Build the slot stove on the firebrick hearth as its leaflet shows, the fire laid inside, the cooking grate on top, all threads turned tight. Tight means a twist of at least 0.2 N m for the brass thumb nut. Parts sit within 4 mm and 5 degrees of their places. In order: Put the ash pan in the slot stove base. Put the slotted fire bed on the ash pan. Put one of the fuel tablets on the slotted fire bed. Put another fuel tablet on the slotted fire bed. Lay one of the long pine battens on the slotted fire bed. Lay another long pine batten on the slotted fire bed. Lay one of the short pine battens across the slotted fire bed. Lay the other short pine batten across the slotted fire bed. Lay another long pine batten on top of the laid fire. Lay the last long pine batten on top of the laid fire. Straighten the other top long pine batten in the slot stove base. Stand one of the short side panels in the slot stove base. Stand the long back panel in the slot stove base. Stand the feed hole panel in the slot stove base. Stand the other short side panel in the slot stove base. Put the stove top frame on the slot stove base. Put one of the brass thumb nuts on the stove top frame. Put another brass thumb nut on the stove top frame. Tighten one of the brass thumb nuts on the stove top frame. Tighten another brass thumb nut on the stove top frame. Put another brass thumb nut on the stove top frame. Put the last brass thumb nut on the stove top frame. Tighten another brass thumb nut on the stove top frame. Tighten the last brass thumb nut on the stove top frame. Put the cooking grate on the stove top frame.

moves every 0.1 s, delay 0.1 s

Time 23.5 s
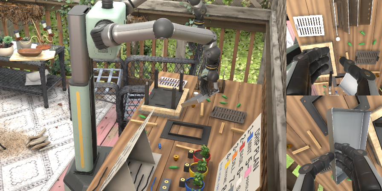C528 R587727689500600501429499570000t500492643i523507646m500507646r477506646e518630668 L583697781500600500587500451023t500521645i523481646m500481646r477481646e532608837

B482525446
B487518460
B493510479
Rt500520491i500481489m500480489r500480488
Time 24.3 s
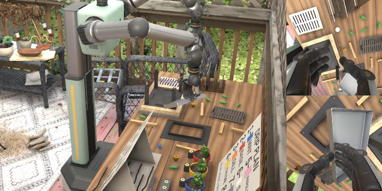C528 R565727678500600501441499581000t500491643i523507646m500506646r477506646e494630668 L576697769500600500578500437023t500521645i523481646m500481646r477481646e536608832

hold
hold
hold
hold
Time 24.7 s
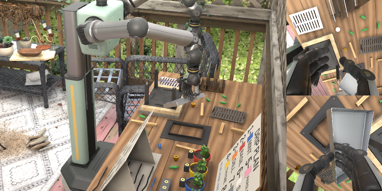C528 R565727678500600501441499581000t500491643i523507646m500506646r477506646e494630668 L576697770500600500578500437023t500521645i523481646m500481646r477481646e536608832

hold
B504499500
B514498501
B525496502
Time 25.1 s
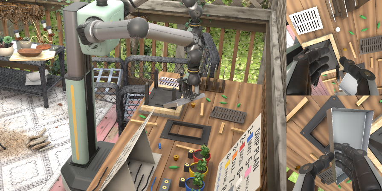C528 R565727678500600501441499581000t500491643i523507646m500506646r477506646e495630668 L576697769500600500578500437023t500521645i523481646m500481646r477481646e536608832

B531495502
B531495502
B524496502
B511498501
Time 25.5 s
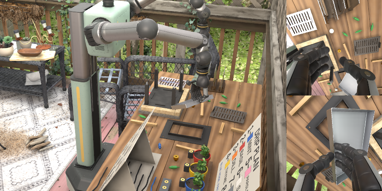C528 R580728673499600501441499581000t500491643i523507646m500506646r477506646e509630662 L590698764500600500578501438023t500521645i523481646m500481646r477481646e549608826

hold
hold
hold
hold
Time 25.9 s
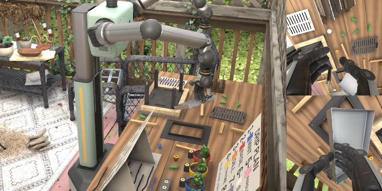C528 R578725673501600501441500581000t500491643i523506646m500506646r477506646e508629661 L588696764501600500578499438023t500521645i523481646m500481646r477481646e549608827

hold
hold
hold
hold
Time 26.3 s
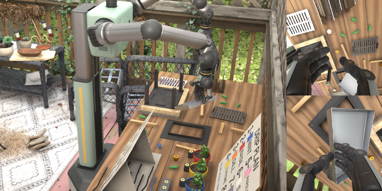C528 R580727672500600501441499581000t500491643i523507646m500506646r477506646e509630662 L590697764500600500578500438023t500521645i523481646m500481646r477481646e549608826

hold
R499483501
R500469501
R499456503
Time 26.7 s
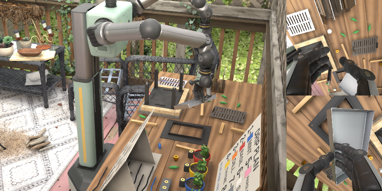C528 R579724673500600501441499581000t500491643i523506646m500506646r477506646e508629662 L590697764500600500578500438023t500521645i523481646m500481646r477481646e549608826

R495451507501498502500
R490455519502495505500e502473522
R485465531503491507500e505473528
R482482541503488509500e509483528
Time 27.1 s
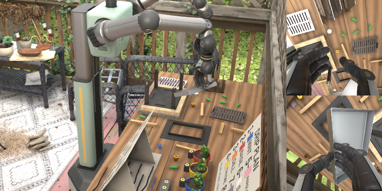C528 R577704678496600503437495577000t500491643i523506646m500506646r477506646e507615669 L590697764500600500578500438023t500521645i523481646m500481646r477481646e549608826

R480498545504487511500e512492528
R479507546505486511500e514496528
R478509545506486511500
R478509546507487511500
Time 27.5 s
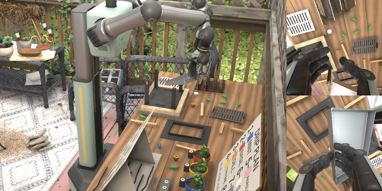C528 R569704697481598506424481562000t500491643i523507646m500506646r477506646e511612679 L590697764500600500578500438023t500521645i523481646m500481646r477481646e549608826

R478510547507487511500
R478511547508487510500
R479510545508487510500
R478510545509487510500
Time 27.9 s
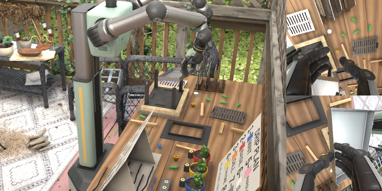C528 R560708717464593511418463544000t500491643i523507646m500506646r477506646e517616688 L590697764500600500578500438023t500521645i523481646m500481646r477481646e549608826

R479510544509489510500
R481514538508490509500
R485516529507492506500
R491516515504496503500
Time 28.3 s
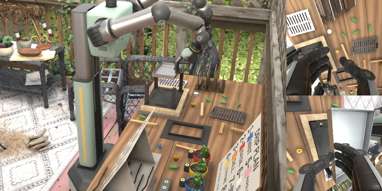C528 R552714735451586514418449524000t500491643i523506646m500506646r477506646e522622695 L590697764500600500578500438023t500521645i523481646m500481646r477481646e549608826

R495515505502499502500
R498508500
hold
hold
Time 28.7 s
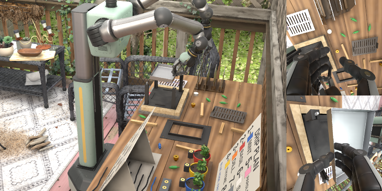C528 R550719737448584515418446521000t500491643i523506646m500506646r477506646e523625696 L590697764500600500578500438023t500521645i523481646m500481646r477481646e549608826

hold
R498499500
hold
R500499507500500499500
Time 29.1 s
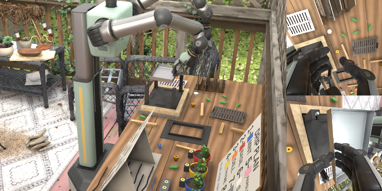C528 R550719737449585515418447521000t500491643i523506646m500506646r477506646e523625695 L590697764500600500578500438023t500521645i523481646m500481646r477481646e549608826

R504498522500500497500
R507499537500500495500
R507501538500500495500
R503501522
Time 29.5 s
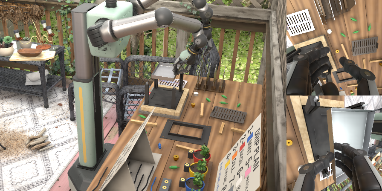C528 R553719746453587515416451521000t500491643i523506646m500506646r477506646e524626699 L590697764500600500578500438023t500521645i523481646m500481646r477481646e549608826

R500500506
R499499499501500500500
hold
hold
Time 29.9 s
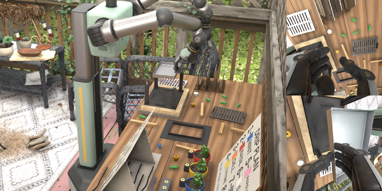C528 R554720752455588515414453521000t500491643i523506646m500506646r477506646e525627703 L590697764500600500578500438023t500521645i523481646m500481646r477481646e549608826

hold
Rt500519491m500480488r500481489
R497498499
hold
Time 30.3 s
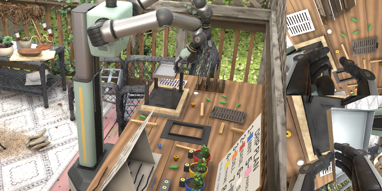C528 R554720752455588515414453521000t500491643i523506646m500506646r477506646e525627702 L590697764500600500578500438023t500521645i523481646m500481646r477481646e549608826

hold
hold
hold
R496493491
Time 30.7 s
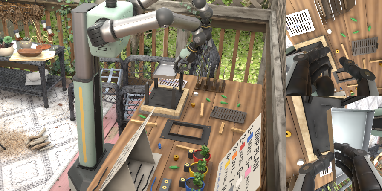C528 R554720752455588515414453521000t500491643i523506646m500506646r477506646e525627702 L590697764500600500578500438023t500521645i523481646m500481646r477481646e549608826

R492489481
R489494471499500501500
R487502465e493494478
R490504471499500501500
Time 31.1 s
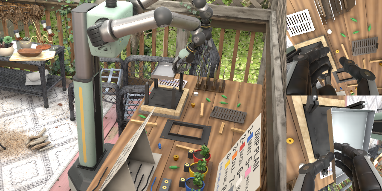C528 R550718741455588514414453522000t500491643i523506646m500506646r477506646e522624693 L590697764500600500578500438023t500521645i523481646m500481646r477481646e549608826

R493502480
R495500490
R497499497
hold
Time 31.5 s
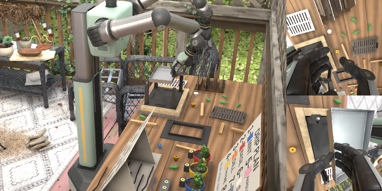C528 R549719735455588514414453522000t500491643i523506646m500506646r477506646e521623689 L590697764500600500578500438023t500521645i523481646m500481646r477481646e549608826

hold
R503499515500500500500
R508499531501500499500
R511499544501500499500
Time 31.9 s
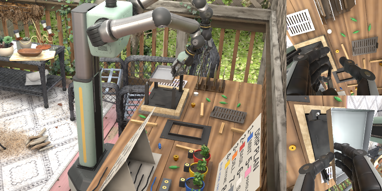C528 R550719740456589514414454522000t500491643i523506646m500506646r477506646e521623691 L590697764500600500578500438023t500521645i523481646m500481646r477481646e549608826

R510499542501500499500
R505499526501500499500
hold
hold
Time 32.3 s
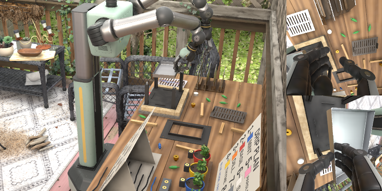C528 R554720754457589514413455521000t500491643i523506646m500506646r477506646e525626702 L590697765500600500578500438023t500521645i523481646m500481646r477481646e549608826

hold
R498499499
hold
R496494497
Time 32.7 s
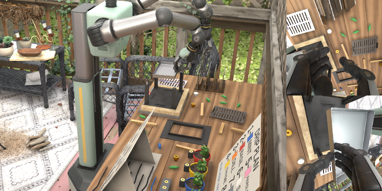C528 R554720753457589515413455521000t500491643i523506646m500506646r477506646e525626702 L590697764500600500578500438023t500521645i523481646m500481646r477481646e549608826

R491486491500500501500
R483483481
R473488469499500502500
R470495465498500503500
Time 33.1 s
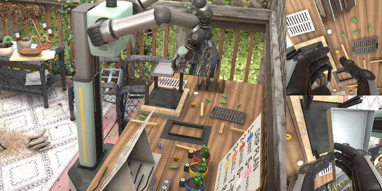C528 R549715748457589514413455522000t500491643i523506646m500506646r477506646e523623696 L590697765500600500578500438023t500521645i523481646m500481646r477481646e549608826

R472502469
R481508479499500502500
R491512491
R497510498
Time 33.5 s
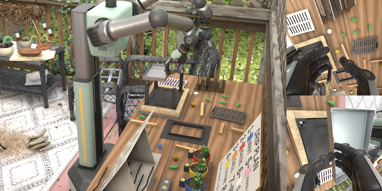C528 R539718736455588513415453523000t500491643i523506646m500506646r477506646e518623682 L590697764500600500578500438023t500521645i523481646m500481646r477481646e549608826

R499505501
hold
hold
hold
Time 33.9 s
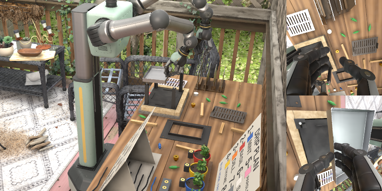C528 R539720736455588512415453523000t500491643i523506646m500506646r477506646e519624682 L590697764500600500578500438023t500521645i523481646m500481646r477481646e549608826

R513498507500500500500
R527501513499500499500
R527516515499499498500
R520532512
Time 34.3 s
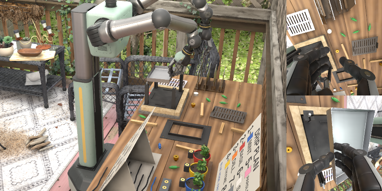C528 R548722740456589511414455523000t500491643i523506646m500506646r477506646e523626691 L590697764500600500578500438023t500521645i523481646m500481646r477481646e549608826

R510539505
R502537500e508523509
R498531499
R497527499
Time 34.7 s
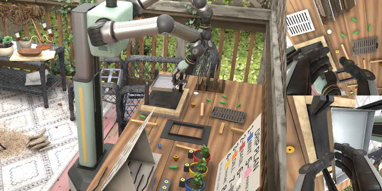C528 R551737742456589511414455522000t500491644i523506646m500506646r477506646e526634696 L590697764500600500578500438023t500521645i523481646m500481646r477481646e549608826

R498524500
R499523500
R499522500500500500500
R498522500
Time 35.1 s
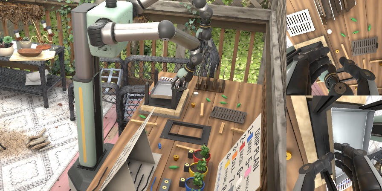C528 R551748742457589511413455522000t500491644i523506646m500506646r477506646e528642697 L590697764500600500578500438023t500521645i523481646m500481646r477481646e549608826

R497519500
R496514500
R497510500500500501500
R498507500501500502500
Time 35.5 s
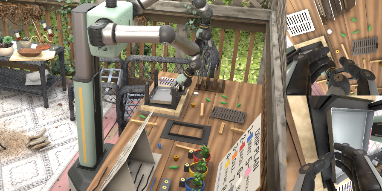C528 R551757742457590511413455523000t500491644i523506646m500506646r477506646e529648698 L590697764500600500578500438023t500521645i523481646m500481646r477481646e549608826

R498505500501500503500
R499503500501500503500
R499501500
hold
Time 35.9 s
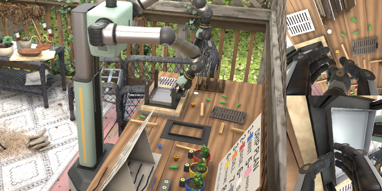C528 R551759742454588512415452522000t500491643i523506646m500506646r477506646e529651700 L590697764500600500578500438023t500521645i523481646m500481646r477481646e549608826

hold
R498501500t500510496i500490495m500489494r500490495
R498502500t500499500i500499500m500499500r500499500
Ri500501500m500501500r500501500
hold
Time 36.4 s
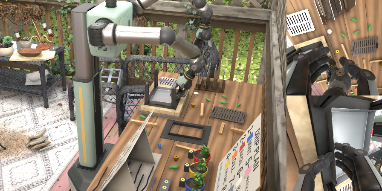C528 R551759742454588512415452522000t500491643i523508647m500508647r477507647e529651701 L590697764500600500578500438023t500521645i523481646m500481646r477481646e549608826

Rt500498501i500500499m500500499r500500499
Rt500497501i500500499m500500499r500500499
Rt500494501i500502499m500502499r500502499
R498498500t500492501i500502499m500502499r500502499
R498485500t500492502i500502499m500502499r500502499
R499469499t500492502i500501500m500501500r500501500
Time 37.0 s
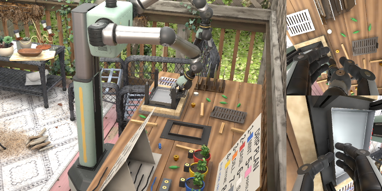C528 R550757742453588512415452522007t500487643i523511646m500511646r477510646e529650700 L590697764500600500578500438023t500521645i523481646m500481646r477481646e549608826

R500455498500501499500t500497501i500502500m500502500r500502500
R502451494499501499500t500500501i500502501m500502501r500503501
R510454484498502498500m500502501
R518464474498503497500t500498501i500504501m500505501r500505501
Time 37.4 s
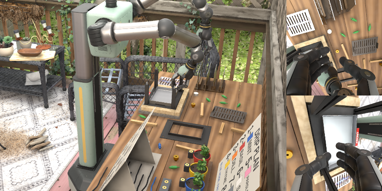C528 R552740740455589512415454523011t500484644i523513646m500513646r477512646e527639696 L590697764500600500578500438023t500521645i523481646m500481646r477481646e549608826

R525480464497503496500t500494500i500507500m500508500r500508500
R528494460496504495500t500490500i500510500m500510500r500510500 L500502498
R529501457496505494500t500488500i500512500m500511500r500511500 L503512492499498497500
R527504456497505494500t500489500i500510500m500510500r500510500 L506525485497496494500
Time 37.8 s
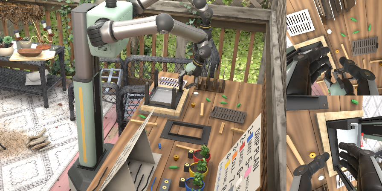C528 R564733725462592510413461530025t500478645i523520647m500521647r477521646e525632694 L590698764501600500578499438023t500521645i523481646m500481646r477481646e550608826

R523505453496505493500 L509536478496495491500
R517506452496505492500t500496500 L511541474495494489500
R509506449496505492500 L512544472494494489500
R501505447496505493500e489504467 L512544472494494489500
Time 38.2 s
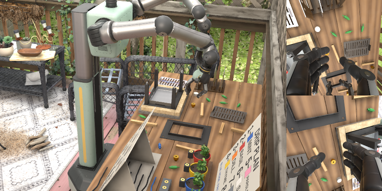C528 R574736701473596507412473540042t500470645i523528647m500529647r477529646e523633685 L596716752516599493582483446023t500521645i523480646m500480646r477480646e555620821

R496505447497505492500e485508459 L512544473494494489500
R491506448497505492500e480505457 L512543473493494489500
R486505448497506493500e476503458 L512544474493494489500
R483504451497506493500e474506459 L511543474493495489500
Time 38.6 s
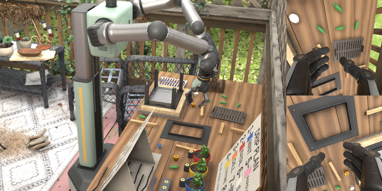C528 R571739678485599505414484548042t500470645i523529647m500529647r477529646e514634666 L602736740532594487583466456023t500521645i523480646m500480646r477480646e559633813

R480504451497505493500e470507459 L511540476493495490500
R478505453497505493500e468505463 L510535480494495491500
R478504457498505494500e468510466 L508526485495497493500
R479503461498504495500e470511471 L505518490497498495500
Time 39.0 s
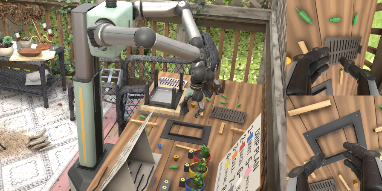C528 R563741657495600502417495555042t500470645i523529647m500529647r477529646e499637648 L607751731544588482581453464023t500521645i523480646m500480646r477480646e560646805

R483503471498503496500 L503508497498499497500
R488502482499502497500 L500503500
R494499493 L500499502
L499499502
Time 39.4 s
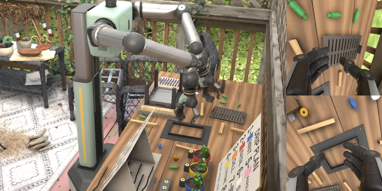C528 R557742648500600501418499558042t500470645i523529647m500529647r477529646e491639642 L608753729546587481580450466023t500521645i523480646m500480646r477480646e560648804

hold
hold
hold
R499499501
hold
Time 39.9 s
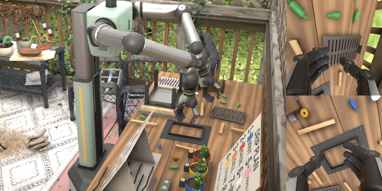C528 R557742648499600501418499558042t500470645i523529647m500529647r477529646e490639642 L608753729546587480580450466023t500521645i523480646m500480646r477480646e560648804

R500499502
hold
hold
hold
L497509495
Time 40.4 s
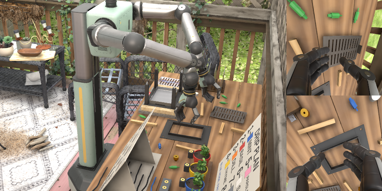C528 R558742648499600501418499558042t500470645i523529647m500529647r477529646e491639642 L608753729546587480580450466023t500521645i523480646m500480646r477480646e560648804

L496520490
L496524489
R500499501 L496523490
L497521494e497526494
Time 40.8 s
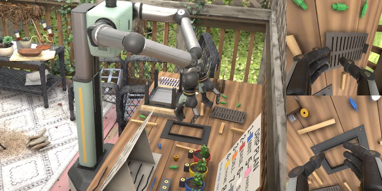C528 R558742648499600501418499558042t500470645i523529647m500529647r477529646e490639642 L607762725546587481580450466023t500521645i523480646m500480646r477480646e558654799

R499498502 L498519498t500499500i500501500m500501500r500501500e497524496
L499515501499499500500t500498499
L499508501t500493498i500503499m500503499r500503499
L499504501t500499500i500499500m500499500r500499500
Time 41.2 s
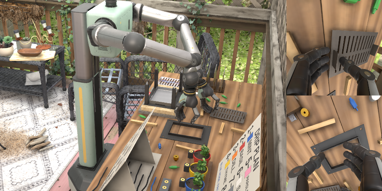C528 R558742648499600501418499558042t500470645i523529647m500529647r477529646e491639642 L606769724546587480580450467021t500520645i523482646m500482646r477481646e557662797

L499502501t500496499i500501500m500501500r500501500
Lt500502501i500499501m500499501r500499501
Lt500502501
Lt500501501m500499501r500499501
L499502501500501500500t500498501i500502501m500502501r500503501
L499503501t500495498i500501500m500501500r500502500
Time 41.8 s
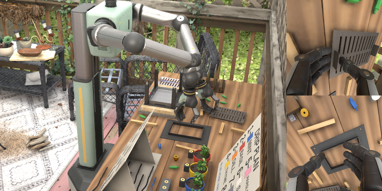C528 R558742648499600501418499558042t500470645i523529647m500529647r477529646e491639642 L606770724546587480580450466017t500519645i523484646m500484646r477484646e557663797

Lt500485494i500506498m500506498r500507498
Lt500480491i500508497m500509497r500509497
hold
L499501501i500508498r500509497
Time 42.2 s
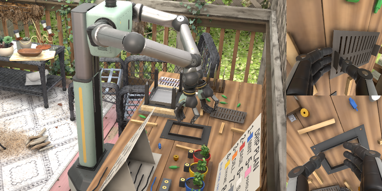C528 R558742648499600501418499558042t500470645i523529647m500529647r477529646e491639642 L606770724546587480580450466009t500513643i523487645m500487645r477487645e557663797

Lt500483492m500508497
Lt500482491i500509497m500509497
Lr500510496
Lt500481491i500509497m500509497
Lt500480490
L499499501
L499491501t500479489i500510496m500510496r500511496
L499481501t500478488i500511496m500511496
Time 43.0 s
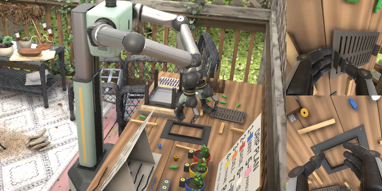C528 R558742648499600501418499558042t500470645i523529647m500529647r477529646e491639642 L606770724545587481580451465008t500513643i523488645m500488645r477488645e557662797

L500476501
L499478501499500498500t500476486i500512495m500512495r500512495
L498486501
Lt500474485i500513495m500513495r500513495
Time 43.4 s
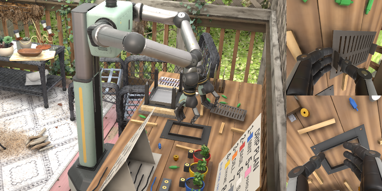C528 R558742648499600501418499558042t500470645i523529647m500529647r477529646e491639642 L606762724545587480580451466008t500514644i523488645m500488645r477488645e558657799

hold
Lt500473484i500513495r500514495
hold
L499497501499500497500
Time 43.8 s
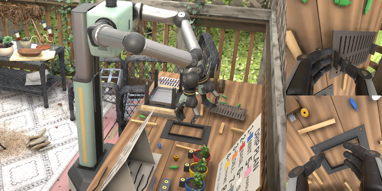C528 R558742648499600501418499558042t500470645i523529647m500529647r477529646e491639642 L606762724545587480580451466008t500513644i523488645m500488645r477488645e558658799

L499489501
L499475501
L497461503499502499500
L493452506500504499500
